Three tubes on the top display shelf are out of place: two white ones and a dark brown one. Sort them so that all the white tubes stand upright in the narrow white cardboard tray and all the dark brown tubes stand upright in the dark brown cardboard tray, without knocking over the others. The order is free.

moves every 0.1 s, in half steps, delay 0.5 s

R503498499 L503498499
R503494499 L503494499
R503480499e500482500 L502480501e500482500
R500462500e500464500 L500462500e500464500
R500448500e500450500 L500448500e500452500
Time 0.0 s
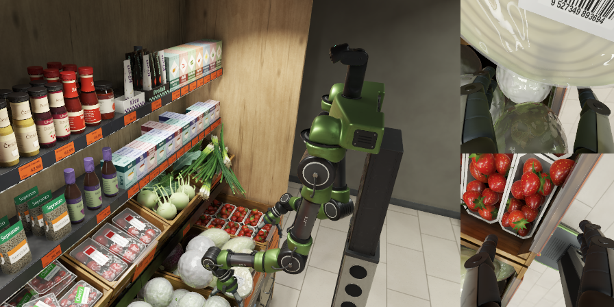C525 R567810657491599507598508518126t500425646i512574647m488574647e632718591 L512810534500600500593500464126t500575645i512426647m488426647e570721512

R503446499e501450498 L503446499e503450499
R503452499e500452500 L503452499e500452500
R503468499e499460504 L503468499e497460501
hold
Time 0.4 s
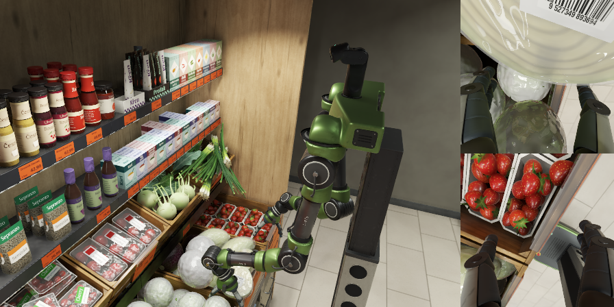C525 R567805657491599507598508518126t500425646i512574647m488574647e632715590 L512805534500600500593500464126t500575645i512426647m488426647e571719512

hold
hold
hold
hold
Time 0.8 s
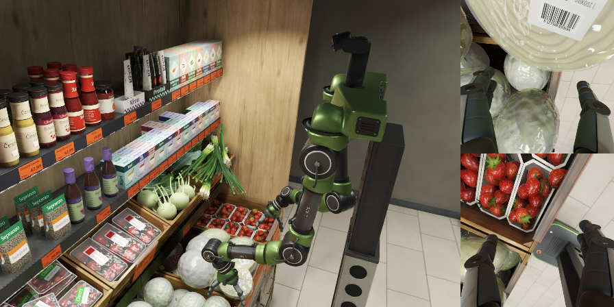C525 R568798656491599507598508518126t500425646i512574647m488574647e632707590 L512798534500600500593500464126t500575645i512426647m488426647e571710512

L503488499502500505500
L503474499504500512500
L505452498509500522500
L507434498512500530500
L507414498514500537500
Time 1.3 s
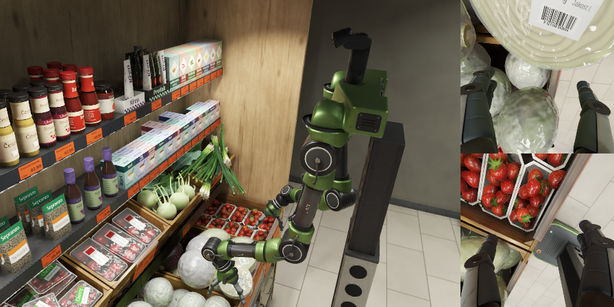C525 R567798657491599507598508518126t500425646i512574647m488574647e632706591 L512798534500600500593500464126t500575645i512426647m488426647e570709512

L504402500515498540500t500498500i500501500m500501500
L499394508518492539500t500496501i500504501m500504501
L491392518519484535500t500497500i500503500m500503500
L481392527521476531500t500497501i500502501m500502501
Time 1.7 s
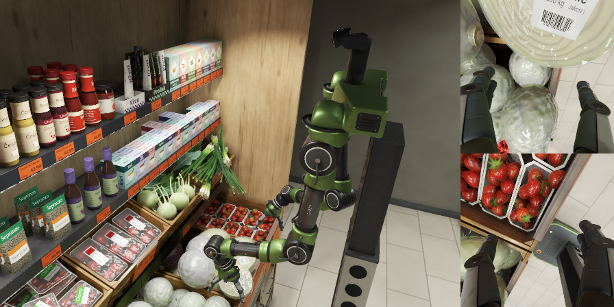C525 R567798657491599507598508518126t500425646i512574647m488574647e632706591 L512792534491600503593510465126t500575645i512426647m488426647e580709508

L477392534523470525500t500489503i500508502m500508502
L473390537524466522500t500496499i500504499m500504499
L472386541525466520500t500495499i500506499m500506499
L472384541525468520500t500501498i500501499m500501499
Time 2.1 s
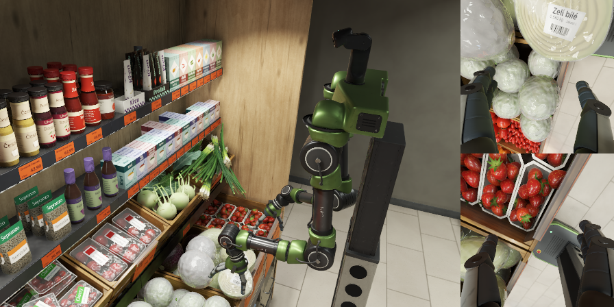C525 R568798656491599507598508518126t500425646i512574647m488574647e632706591 L512774535467594513589535470126t500572646i512428647m488428647e596708502

L470382542525470520500t500497499i500503499m500503499
L470380542523470517500t500496500i500504500m500504500
L467380543523470517500t500496500i500507500m500507500
L466382545522470517500t500496500i500504500m500504500
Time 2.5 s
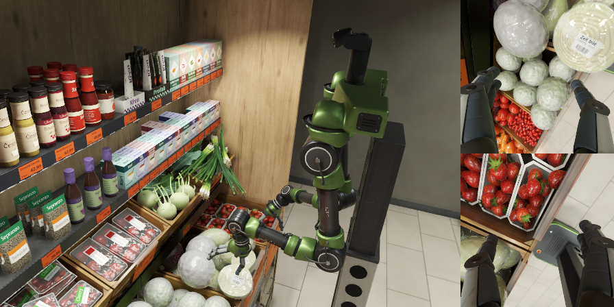C525 R567798656491599507598508518126t500425646i512574647m488574647e632706591 L506751543448584517585553496113t500565646i512435647m488435647e599707500

L466382547523470517500t500496500i500504500m500504500
L465384549524472515500t500496500i500504500m500504500
L464384551524472515500t500492500i500508500m500508500
L462386550524470515500t500496500i500503500m500503500
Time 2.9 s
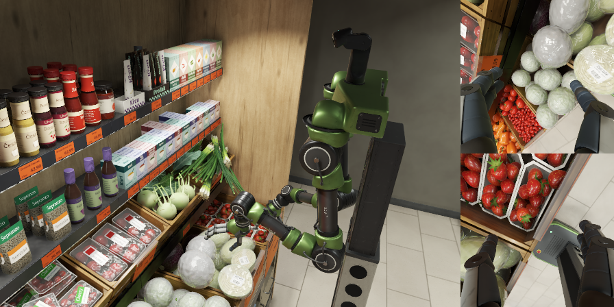C525 R568798656491599507598508518126t500425646i512574647m488574647e632706591 L501732549437576518578560517106t500562646i512439647m488439647e595708501

L462386552526470516500t500488500i500509500m500509500
L464386553527470514500t500496500i500504500m500504500
L463386554527470514500t500493500i500508500m500508500
L464384553529470515500t500496500
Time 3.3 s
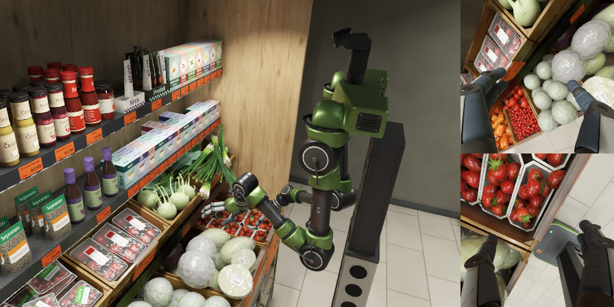C525 R567798656491599507598508518126t500425646i512574647m488574647e632706591 L493708559426566515565563543093t500556646i512446647m488446647e583709506

L464384551528472517500
L465382549526472516500t500496500i500505500m500505500
L467382548524472515500t500496500i500505500m500505500
L471380545525470513500t500495500i500505500m500505500
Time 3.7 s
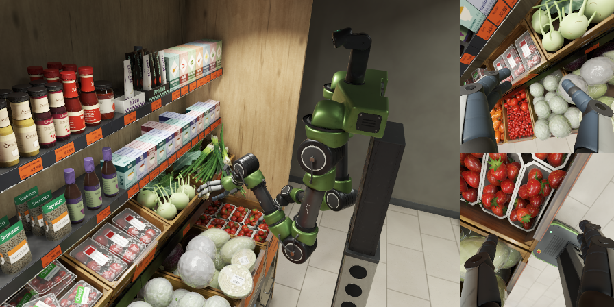C525 R567798657491599507598508518126t500425646i512574647m488574647e632706591 L487689568419558510551560561079t500548646i512452647m488452647e569709517

L471378543525470513500t500492500i500505500m500505500
L473376539523472513500t500495500i500505500m500505500
L474374535522472510500t500495500i500509500m500509500
L475374533519472507500t500495500i500505500m500505500
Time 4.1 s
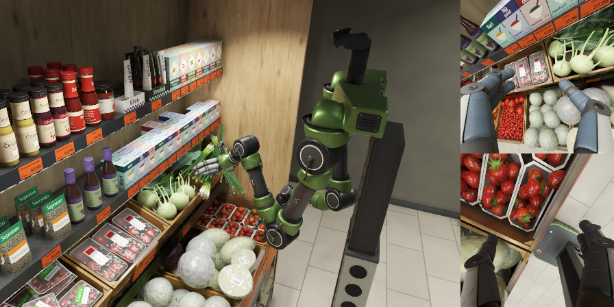C525 R567798657491599507598508518126t500425646i512574647m488574647e632706591 L479665578412548502530551580067t500543646i512458647m488458647e555703532

L475374533518470504500t500495500i500505500m500505500
L475374533516470504500t500494500i500505500m500505500
L475372533516472502500t500494500i500506500m500506500
L473372533515474499500t500494500i500506500m500506500
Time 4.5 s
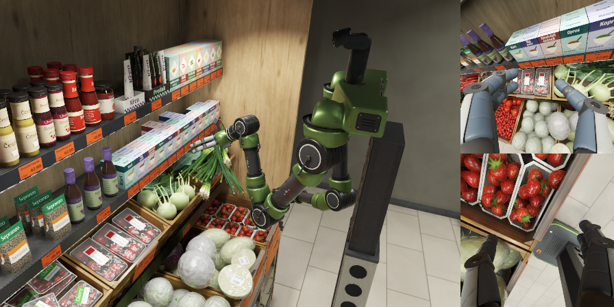C525 R567798657491599507598508518126t500425646i512574647m488574647e632706590 L474646585410542494513541590056t500537646i512463647m488463647e543692550

L469374531515474499500t500494500i500506500m500506500
L465376532514474497500t500494500i500506500m500506500
L460376532514476497500t500494498i500504499m500504499
L456376533512478496500t500487496i500510497m500510497
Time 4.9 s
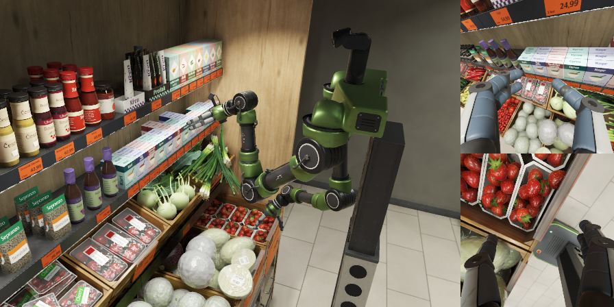C525 R567798657491599507598508518126t500425646i512574647m488574647e632706590 L469623591411542481494531595043t500531646i512470647m488470647e534674568

L452380531512478496500t500498499i500502499m500502499
L447382529512480496500t500497499i500503499m500503499
L443382526512480496500t500503501i500498501m500498501
L439384522512480496500t500498500i500502500m500502500
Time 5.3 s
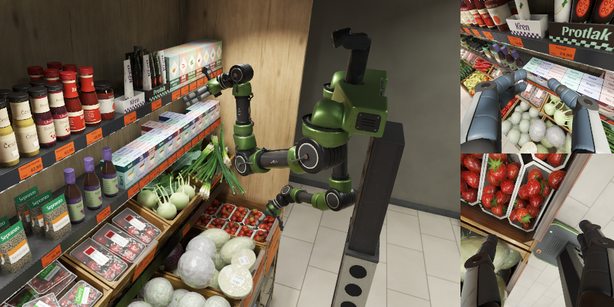C525 R568798657491599507598508518126t500425646i512574647m488574647e632706590 L463600598416546470479523595029t500523646i512477647m488477647e527650579

L438388518512480496500t500494498i500504499m500504499
L440402512512482496500t500503501i500498501m500498501
L449418507510486495500t500505502i500498501m500498501
L463442503508492496500
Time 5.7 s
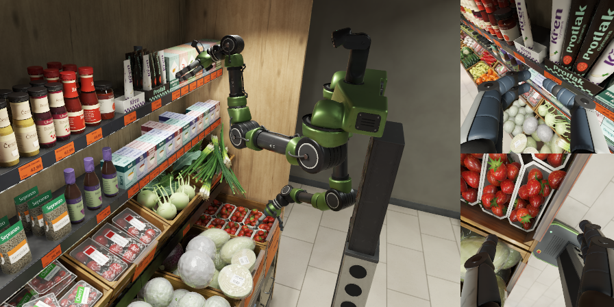C525 R567798657491599507598508518126t500425646i512574647m488574647e632706590 L453579604423551462466517592018t500517644i512482645m488482645e522623584

L477462500506496500500
L489482500
L496492499502500501500
hold
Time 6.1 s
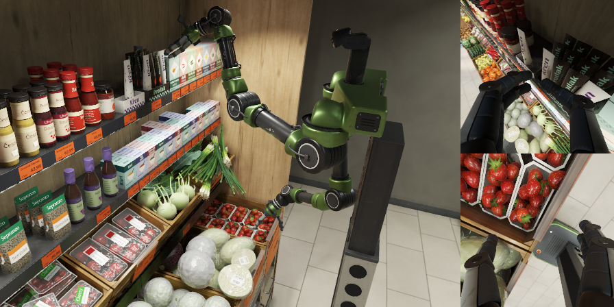C525 R567798657491599507598508518126t500425646i512574647m488574647e632706590 L441558608431557455453512588019t500518644i512481646m488481646e520594580

hold
hold
hold
hold
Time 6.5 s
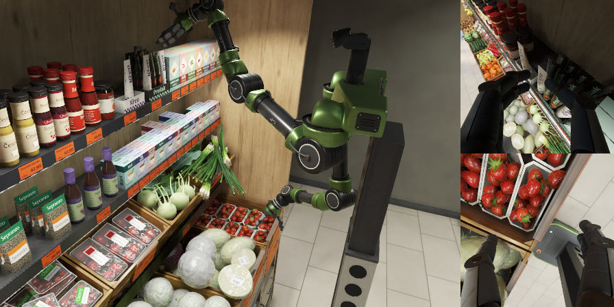C525 R568798657491599507598508518126t500425646i512574647m488574647e632706590 L438553609432559455451510587022t500520645i512481646m488481646e520585577

L505498493
L505498491
L505498491
hold
hold
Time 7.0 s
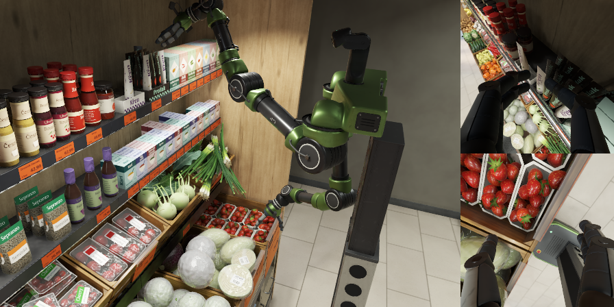C525 R567798657491599507598508518126t500425646i512574647m488574647e632706590 L438553609432559456451510587022t500520645i512481646m488481646e520585577

hold
L495502492t500501500i500499500m500499500
L485506488501496498500t500503500i500497500m500497500
L464514482504494495500
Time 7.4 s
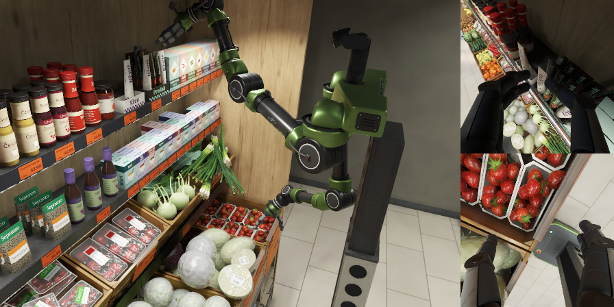C525 R567798657491599507598508518126t500425646i512574647m488574647e632706590 L438553608432559456451510587022t500520645i512481646m488481646e520585577

L447522476505490493500t500503500i500496500m500496500
L442528472507488494500
L450534475505488493500
L470538483503488497500
L490542492503486499500
L501544498502486501500
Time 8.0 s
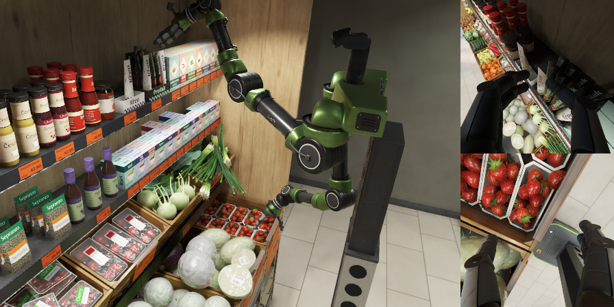C525 R568798657491599507598508518126t500425646i512574647m488574647e632706590 L432555606435561454449510585028t500523646i512478646m488478646e518582573

L504540501500488500500t500496500i500503500m500503500
L503534499t500495500i500504500m500504500
L503526497500496500500t500495500i500504500m500504500
L503514492t500495500i500504500m500504500
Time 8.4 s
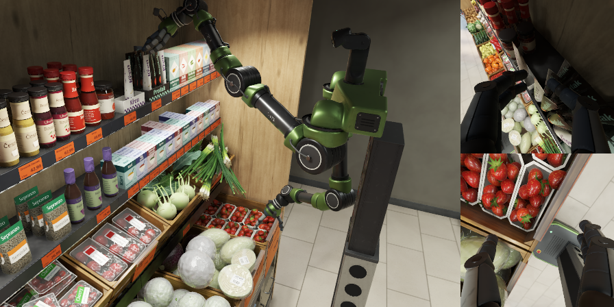C525 R567798656491599507598508518126t500425646i512574647m488574647e632706590 L425561603441564451443510582031t500524646i512476646m488476646e516580570

L503506492t500495500i500504500m500504500
Lt500495500i500504500m500504500
Lt500495500i500504500m500504500
Lt500495500i500504500m500504500
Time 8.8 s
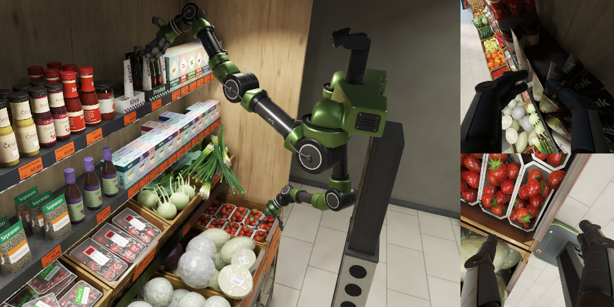C525 R568798657491599507598508518126t500425646i512574647m488574647e632706590 L425569604444564447438510578023t500520646i512480646m488480646e515586572

Lt500495500i500504500m500504500
Lt500501500i500505500m500504500
Li500499500m500504500
Li500499500m500504501
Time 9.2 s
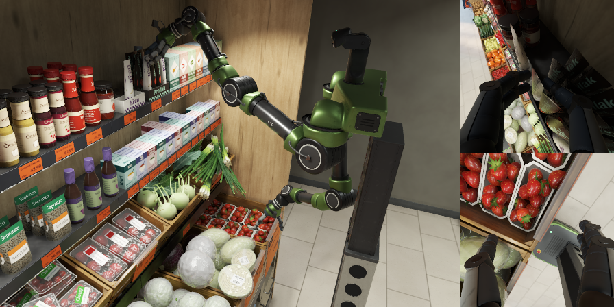C525 R567798657491599507598508518126t500425646i512574647m488574647e632706590 L425570604444564447437509577013t500514646i512484646m488484646e515588573

L504498495m500504501
L504492495500502500500m500505500
L504482495500504500500t500498499i500501499m500502499
L504466495500510500500t500495498i500504499m500503498
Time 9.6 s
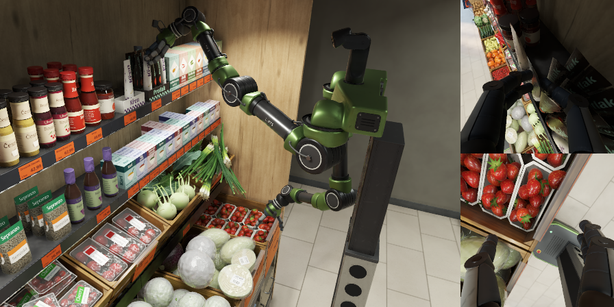C525 R568798657491599507598508518126t500425646i512574647m488574647e632706590 L425570604444564447437509577009t500513646i512486647m488488646e515588573

L505452493500514500500t500492497i500506498m500505497
L505444493500516500500t500492497i500507498m500505498
L505442491502516501500
L505454493502512501500t500496499m500503499
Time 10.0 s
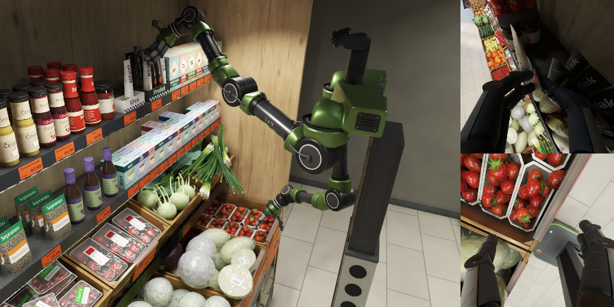C525 R567798657491599507598508518126t500425646i512574647m488574647e632706590 L425569604444564447438510578008t500514646i512485647m488492647e515587572

L504470495500508500500m500503499
L502484494500504500500t500501503i500500502m500500502
Lt500501503i500500502
Lt500499502i500501502m500500501
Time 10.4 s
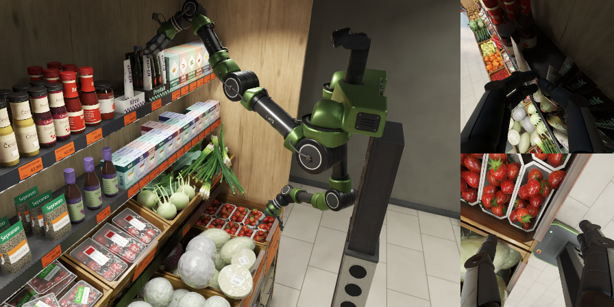C525 R567798657491599507598508518126t500425646i512574647m488574647e632706590 L425561604440564452444510582000t500507643i512491645m488496645e517578569

Li500504501
Lt500497499i500502500m500503499
Lt500495497i500503498m500504498
Lt500494497i500503498m500505498
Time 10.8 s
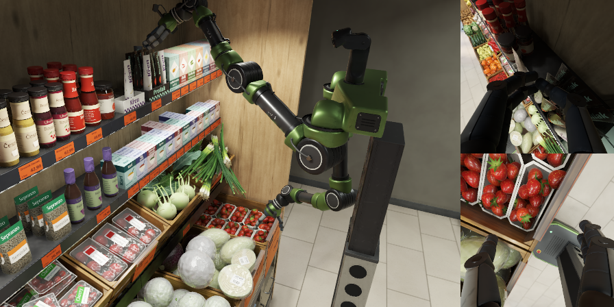C525 R568798657491599507598508518126t500425646i512574647m488574647e632706590 L426556603438564455448510585000t500506644i512492645m488496646e518573567

Lt500498499i500501499m500502499
L503500497t500498500m500502499
L503504497t500502500i500497500m500498499
L505506498t500510500i500491500m500490500
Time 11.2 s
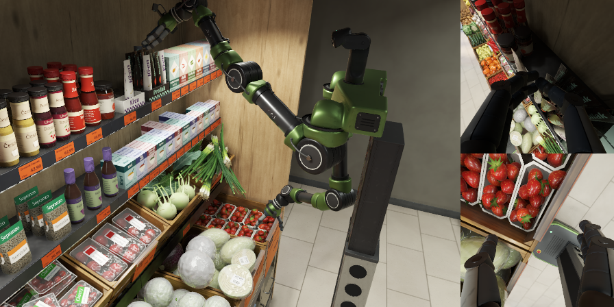C525 R567798657491599507598508518126t500425646i512574647m488574647e632706590 L425556603438564455448509585000t500504645i512495646m488496647e518573567

L505508498500502500500t500515500i500487500m500486500
L503508497t500514501i500489501m500487501
L504506495
Lm500496500
Lt500501500
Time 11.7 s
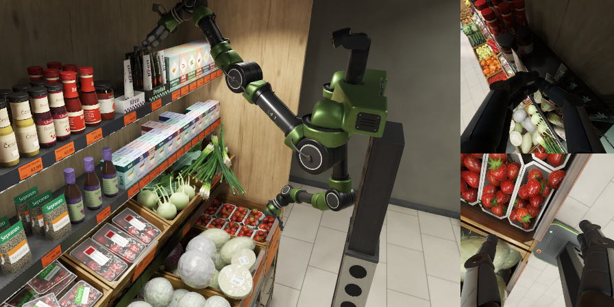C525 R568798657491599507598508518126t500425646i512574647m488574647e632706590 L425556604438564455448509585000t500507645i512492646m488494646e517574568

Li500499500
hold
hold
L502508494499496502500
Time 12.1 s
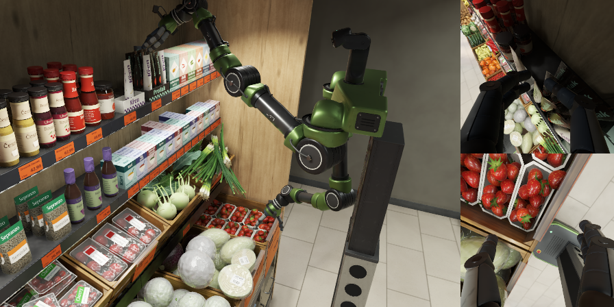C525 R567798657491599507598508518126t500425646i512574647m488574647e632706590 L426557604437564456449510586022t500521646i512481647m488481647e516578569

L500518494499490502500m500501500
L500532496500484500500
L499542497500480500500
L501546498500482500500
L503542497500486500500t500495500i500505500m500504500
L504532495m500505500
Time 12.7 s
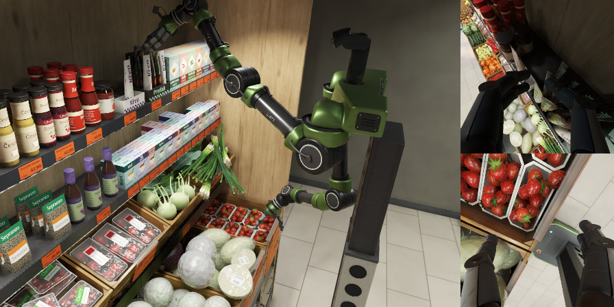C525 R568798657491599507598508518126t500425646i512574647m488574647e632706590 L425559603439564453446509584023t500521646i512481647m488481647e516579570

L502524494t500495500i500505500m500505500
L503514492t500495500i500506500m500505500
Lt500495500i500506500m500505500
Lt500495500i500506500m500505500
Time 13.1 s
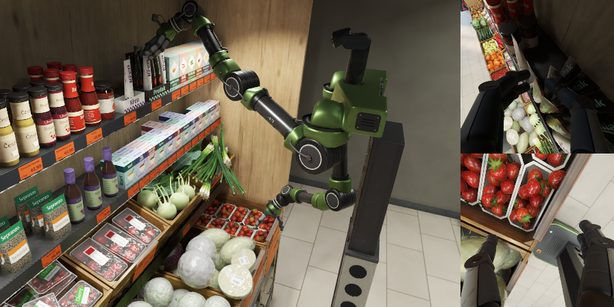C525 R567798657491599507598508518126t500425646i512574647m488574647e632706590 L425567604444564447438510578021t500520646i512481647m488482647e516583572

Lt500499500i500501500m500505500
Li500500499m500505500
Lm500505500
Lt500494498i500505498m500501499
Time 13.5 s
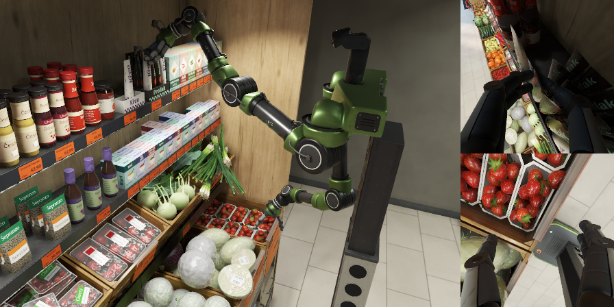C525 R567798657491599507598508518126t500425646i512574647m488574647e632706590 L425570603444564447437509577007t500513646i512488647m488489647e515588573

Lt500491497i500508498m500503498
Lt500489496i500509498m500505497
L503498497i500508497m500506497
L503492497502502501500m500507497
L504482495502504501500
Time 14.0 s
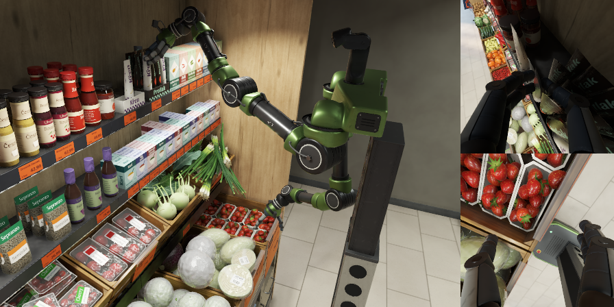C525 R568798657491599507598508518126t500425646i512574647m488574647e632706590 L425570603444564447437510577006t500513646i512488647m488493647e515588573

L503464492500508500500
L505450493500512500500
L507442494500516500500
L507442494502516501500
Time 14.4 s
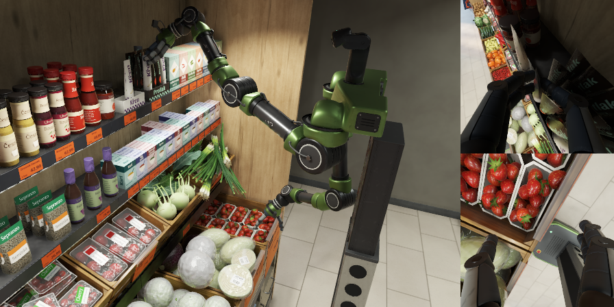C525 R567798657491599507598508518126t500425646i512574647m488574647e632706590 L425570604444564447437510577003t500511646i512490647m488492647e515588573

L504454495502514501500
L504468495502510501500
L503484497
hold
